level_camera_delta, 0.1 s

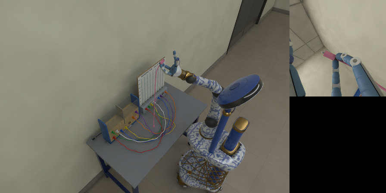R 83 815 1052, -83 -56 -8, -56 83 -6, 72, tips 0 -113 126, 8 -1 147, -11 -1 147. Base. Camera 1768, -2 72 69, 100 3 0

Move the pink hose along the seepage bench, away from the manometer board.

R500500500500500500485i488496494m511500496 B503540501
